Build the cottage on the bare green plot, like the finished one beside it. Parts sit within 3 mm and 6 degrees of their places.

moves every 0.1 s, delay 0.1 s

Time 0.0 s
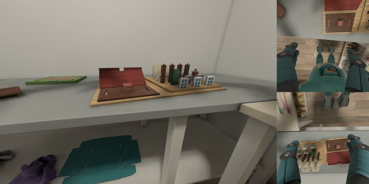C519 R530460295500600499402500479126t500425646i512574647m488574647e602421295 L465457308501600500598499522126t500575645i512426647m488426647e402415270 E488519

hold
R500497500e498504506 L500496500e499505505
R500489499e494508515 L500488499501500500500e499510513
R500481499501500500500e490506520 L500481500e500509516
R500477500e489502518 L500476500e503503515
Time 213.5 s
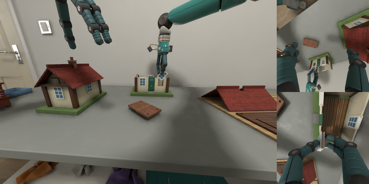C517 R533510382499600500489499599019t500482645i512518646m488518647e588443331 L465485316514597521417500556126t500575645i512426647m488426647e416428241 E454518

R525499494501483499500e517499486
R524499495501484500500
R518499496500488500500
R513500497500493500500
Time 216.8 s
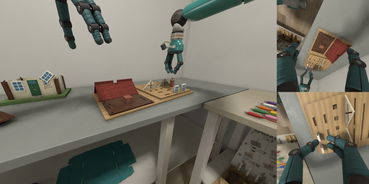C517 R546511380499600502460498592019t500481646i512518646m488518647e596442323 L465485316514597521417500556126t500575645i512426647m488426647e416428241 E454518

R516530495501486501500
R513529496501489501500
R507522498500494500500
R503512500500498500500
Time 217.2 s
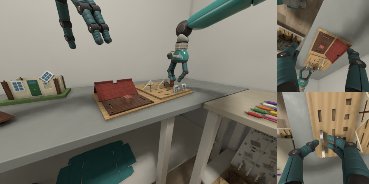C517 R551523378497600502446497584019t500481646i512518646m488518647e598442322 L465485316514597521417500556126t500575645i512426647m488426647e416428241 E454518

hold
hold
hold
hold
hold
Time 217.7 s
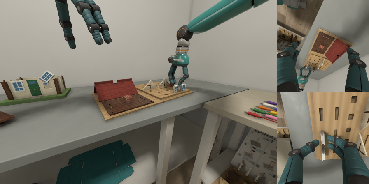C517 R552525378497600502445497584019t500481646i512518646m488518647e598442322 L465485316514597521417500556126t500575645i512426647m488426647e416428241 E454518

hold
R500505500
R500510500
R500512500
R500511500
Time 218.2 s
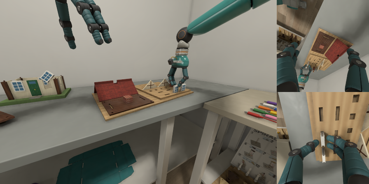C517 R552528378497600502445497584019t500481646i512518646m488518647e597442323 L465485316514597521417500556126t500575645i512426647m488426647e416428241 E454518

R500506500
R500502500
hold
Rt500505500i500495500m500494500
hold
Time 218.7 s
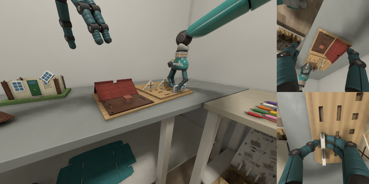C517 R552530378497600502445497584018t500482646i512517647m488517647e597442323 L465485316514597521417500556126t500575645i512426647m488426647e416428241 E454518

Rt500506500i500495500m500494500
Rt500506500i500495500m500494500
Rt500505500i500495500m500494500
Rt500502499i500499500m500498499
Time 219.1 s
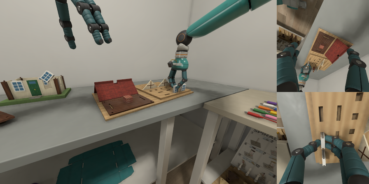C517 R552530378497600502445497584007t500487647i512512647m488511648e597442323 L465485316514597521417500556126t500575645i512426647m488426647e416428241 E454518

Rt500505498i500497499m500496498
Rt500508496i500495497m500494496
Rm500494497
Rt500508497i500495498m500493498
Rm500493498
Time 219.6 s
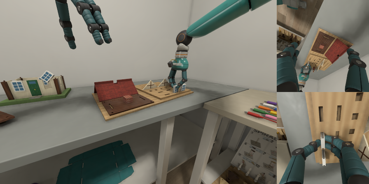C517 R552530378497600502445497584006t500488646i512512646m488511647e597442323 L465485316514597521417500556126t500575645i512426647m488426647e416428241 E454518

hold
hold
R500494500
R499488500
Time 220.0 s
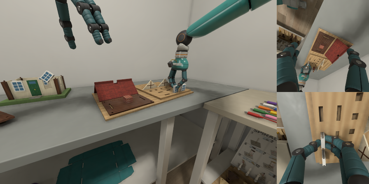C517 R552530378497600502445497584006t500488646i512512647m488511647e597442323 L465485316514597521417500556126t500575645i512426647m488426647e416428241 E454518

R495481501500498500500
R489476504500495500500
R478475508500489499500
R468476511500484499500
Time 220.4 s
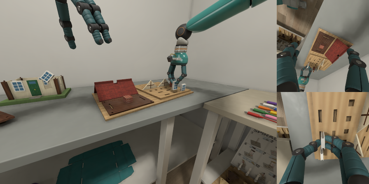C517 R548521379497600502441497580006t500488646i512512647m488511647e596442324 L465485316514597521417500556126t500575645i512426647m488426647e416428241 E454518

R463478513500483500500
R463479513500483500500
R464480513500483500500
R464479513500482500500
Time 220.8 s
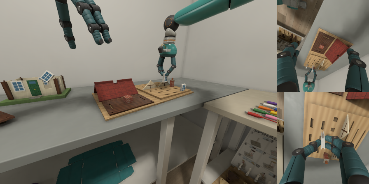C517 R532511385497600501422497562006t500488646i512512647m488511647e586444333 L465485316514597521417500556126t500575645i512426647m488426647e416428241 E454518

R464480513500483500500
R466481512500484500500
R474485509500487500500e477498511
R483490506501492500500
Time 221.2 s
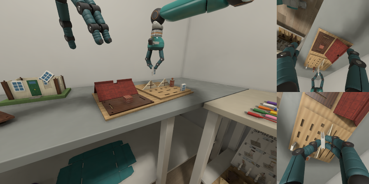C517 R517502390496600500408497540006t500488646i512512647m488511647e574445340 L465485316514597521417500556126t500575645i512426647m488426647e416428241 E454518

R492495503501496500500
hold
hold
B501500501
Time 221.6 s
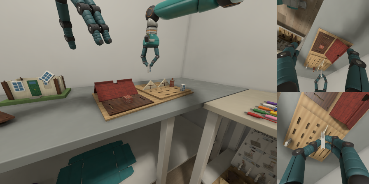C517 R514501391497600501406497535006t500488646i512512647m488511647e572444341 L465485316514597521417500556126t500575645i512426647m488426647e416428241 E454518

R500500500 B506503508
B514508520
B525513534
B534518547
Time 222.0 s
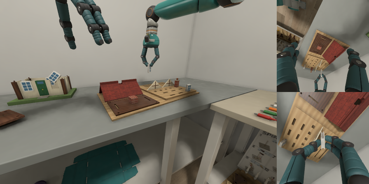C517 R514500391496600501406496535006t500488646i512512647m488511647e571444341 L465485316514597521417500556126t500575645i512426647m488426647e415428241 E454518

B541523558
B546527566
B549529570
B550529572
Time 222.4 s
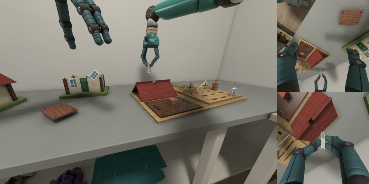C518 R514501391496600501406496535006t500488646i512512647m488511647e572444341 L465485316514597521417500556126t500575645i512426647m488426647e416428241 E454518

B549528570
B546527566
B541524559
B534519549
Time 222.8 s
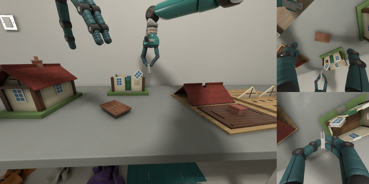C518 R514501391497600501406497535006t500488646i512512647m488511647e572444340 L465485316515597521417500556126t500575645i512426647m488426647e416428241 E454518

B526514537
B516508523
B506503509
hold
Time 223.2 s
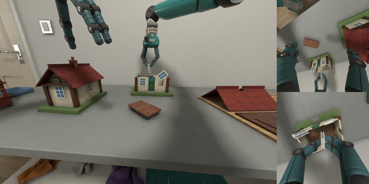C518 R514501391497600501406497535006t500488646i512512647m488511647e573444340 L465485316515597521417501556126t500575645i512426647m488426647e416428241 E454518

hold
hold
hold
hold
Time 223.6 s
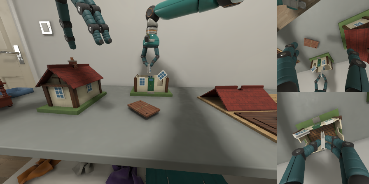C517 R514501391497600501406496535006t500488646i512512647m488511647e572444341 L465485316514597521417500556126t500575645i512426647m488426647e416428241 E454518

hold
hold
R494500502500497500500
R487501504500494500500
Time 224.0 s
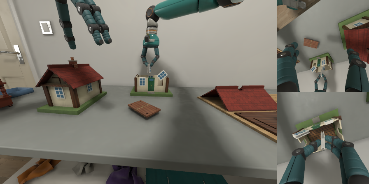C517 R513501391496600501406496534006t500488646i512512647m488511647e571444341 L465485316514597521417500556126t500575645i512426647m488426647e416428241 E454518

R478501507500490500500
R471501510500486501500
R468502511500484501500
R470504510500485500500
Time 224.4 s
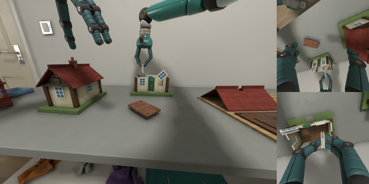C517 R502501395495600500401495515006t500488646i512512647m488511647e560446345 L465485316514597521417500556126t500575645i512426647m488426647e416428241 E454518

R478508507500490500500
R487510504500494500500
R495507502
hold
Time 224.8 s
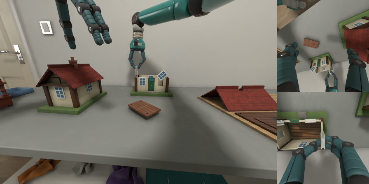C517 R495504397496600499400496504006t500488646i512512647m488511647e552449347 L465485316514597521417500556126t500575645i512426647m488426647e416428241 E454518

R500500500
hold
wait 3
R501501501499500500500
R502502502
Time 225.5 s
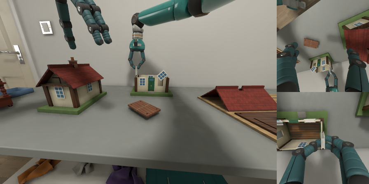C517 R495505397495600499400495504006t500488646i512512647m488511647e552449347 L465485316514597521417500556126t500575645i512426647m488426647e416428241 E454518

R501502502
hold
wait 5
R500501499
R500501499500500499500
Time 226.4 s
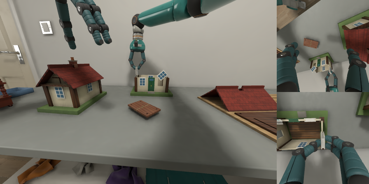C517 R495505398495600498400496504006t500488646i512512647m488511647e552449347 L465485316514597521417500556126t500575645i512426647m488426647e416428241 E454518

R500503499
R500505500
R500507500
R500506500
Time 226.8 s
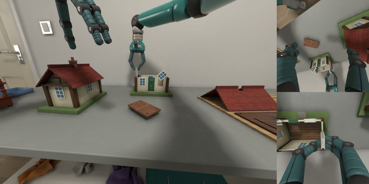C517 R495507398496600498400497504006t500488646i512512647m488511647e552450347 L465485316514597521417500556126t500575645i512426647m488426647e416428241 E454518

hold
hold
R500500500
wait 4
R500508500
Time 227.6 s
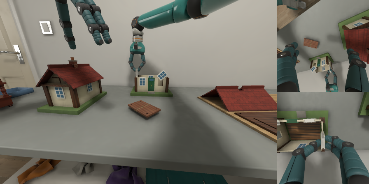C517 R495508398496600498400496504006t500488646i512512647m488511647e552450347 L465485316514597521417500556126t500575645i512426647m488426647e416428241 E454518

R500517500
R500522500
R500521500e500504500
R500516500e500502500
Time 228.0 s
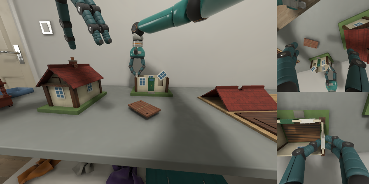C517 R495517397496600498400497504006t500488646i512512647m488511647e552452348 L465485316514597521417500556126t500575645i512426647m488426647e416428241 E454518

R500509500t500506498i500495499m500495499
R500505500t500502499i500498499m500498499
Rt500499500i500501500m500501500
Rt500498500i500502500m500502500
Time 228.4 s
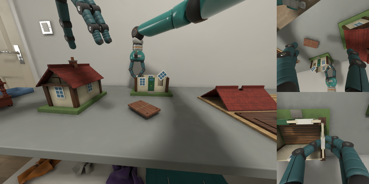C517 R495519398496600498400496504009t500487646i512513647m488512647e552453348 L465485316514597521417500556126t500575645i512426647m488426647e416428241 E454518

Rt500497500i500504500m500504500
Rt500496500i500505500m500504500
Rt500495500i500505500m500506500
Ri500502500
Ri500501500m500502500
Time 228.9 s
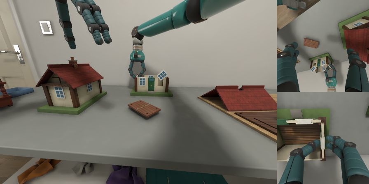C517 R495519398496600498400496504018t500482646i512518647m488517647e552453348 L465485316514597521417500556126t500575645i512426647m488426647e416428241 E454518

Rm500500499
Rm500500499
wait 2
R501490500
R502480499499502500500
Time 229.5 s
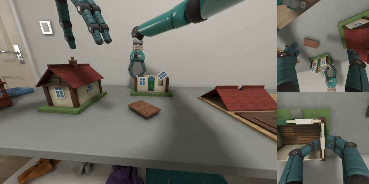C517 R495517398496600498400496504020t500481646i512518647m488518646e552452348 L465485316514597521417500556126t500575645i512426647m488426647e416428241 E454518

R507476497496507500500
R511477496494513500500
R514483495493516501500
R515490495493517501500
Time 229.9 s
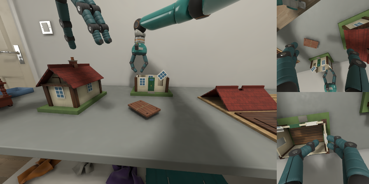C517 R500508396495600492402497521020t500481646i512518647m488518646e555450347 L465485316514597521417500556126t500575645i512426647m488426647e416428241 E454518

R515493495492517501500
R515494495492517502500
R516495495493517502500
R515495495493516503500
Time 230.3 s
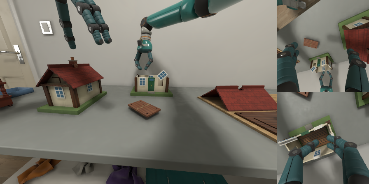C517 R506505393489598482411498546020t500481646i512518647m488518646e560449346 L465485316514597521417500556126t500575645i512426647m488426647e416428241 E454518

R515495494493516503500
R516495494494517503500
R516495495494517504500
R515495495494516505500
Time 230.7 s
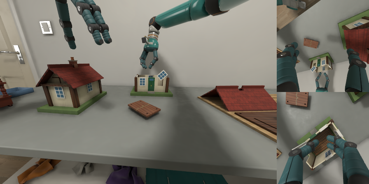C517 R513503391479595477426500567020t500481646i512518647m488518646e568448343 L465485316514597521417500556126t500575645i512426647m488426647e416428241 E454518

R515496494495516505500
R516496494495516505500
R516496494495516506500
R515496494495517506500
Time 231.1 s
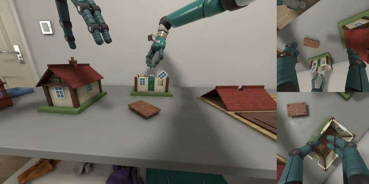C517 R519501388465591476444501583020t500481646i512518647m488518646e578446338 L465485316514597521417500556126t500575645i512426647m488426647e416428241 E454518

R516497494496517506500
R516497494496516506500
R516498494497516507500
R515498494497516507500
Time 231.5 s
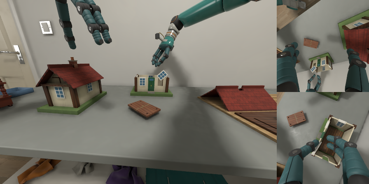C517 R526499386452586482467502595020t500481646i512518647m488518646e589443331 L465485316515597521417500556126t500575645i512426647m488426647e416428241 E454518

R516498494498516507500e523495479
R515498494498516507500
R515499493499516508500
R516499493499516507500
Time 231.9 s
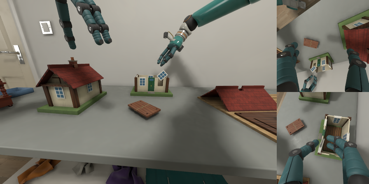C517 R532499384439579493492503600020t500481646i512518647m488518646e599441320 L465485316515597521417500556126t500575645i512426647m488426647e416428241 E454518

R516498493499516507500
R515498493500516507500
R515503493501516507500e519502472
R514510493501514507500e518508475
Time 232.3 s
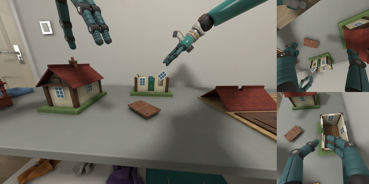C517 R539498381431572509516504599020t500481646i512518647m488518646e607440308 L465485316515597521417500556126t500575645i512426647m488426647e416428241 E454518

R509516496501509505500e511508486
R504519499e504506496
R500513500500501500500
R500504500
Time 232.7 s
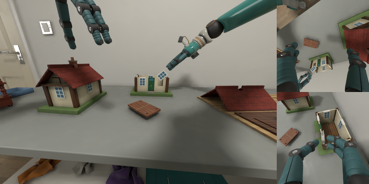C517 R541505380429569515525504597020t500481646i512518647m488518646e610442305 L465485316514597521417500556126t500575645i512426647m488426647e416428241 E454518

hold
hold
R500500500
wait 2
R498504500500499500500
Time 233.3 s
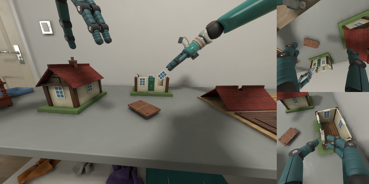C517 R541505380429569515525504597020t500481646i512518647m488518646e610442305 L465485316514597521417500556126t500575645i512426647m488426647e416428241 E454518

R495508501
R494509502500499500500
R493507501
R493506501
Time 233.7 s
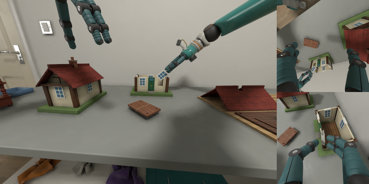C517 R539508380429569514523504597020t500481646i512518647m488518646e609443307 L465485316514597521417500556126t500575645i512426647m488426647e416428241 E454518

R493506501
R494506502e500506504
R494506502e501508503
hold
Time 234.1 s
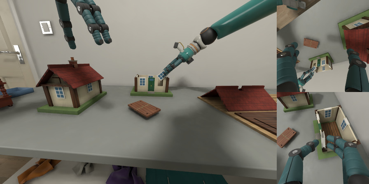C517 R536511381429569515523504597020t500481646i512518647m488518646e609445309 L465485316514597521417500556126t500575645i512426647m488426647e416428241 E454518

hold
hold
Rt500506499i500494500m500495500
hold
Rt500506500m500495500
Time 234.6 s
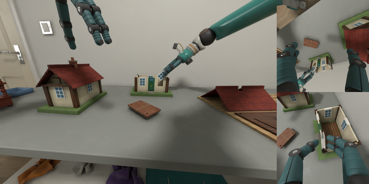C517 R536511381429569514523504597016t500483646i512516647m488516647e609446309 L465485316514597521417500556126t500575645i512426647m488426647e416428241 E454518

Rt500505500i500494500m500495500
Rt500505500i500494500m500495500
Rt500501500i500499500m500499500
Rt500504498i500497498m500498499
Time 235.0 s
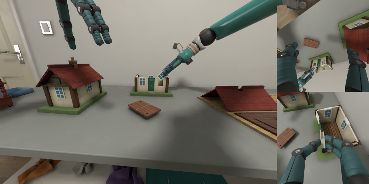C517 R536511381429569515524504597007t500487646i512511648m488512647e609446309 L465485316514597521417500556126t500575645i512426647m488426647e416428241 E454518

Rt500508496i500495497m500495497
Ri500494497
Rt500508497i500493498m500494498
hold
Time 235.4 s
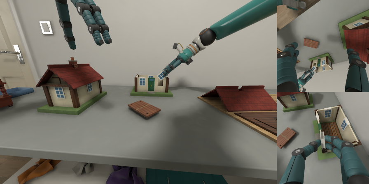C517 R536511381429569515523504597006t500488645i512511647m488512646e609446309 L465485316514597521417500556126t500575645i512426647m488426647e416428241 E454518

hold
R500497500i500493497
R500495500
R500494500
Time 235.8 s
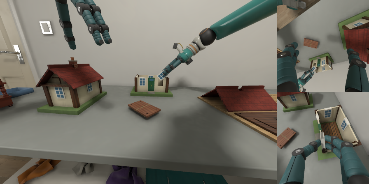C517 R536510381429569514523504597006t500488646i512511647m488512647e609445309 L465485316514597521417500556126t500575645i512426647m488426647e416428241 E454518

R500493500
R500492500
R500493500
R500493500
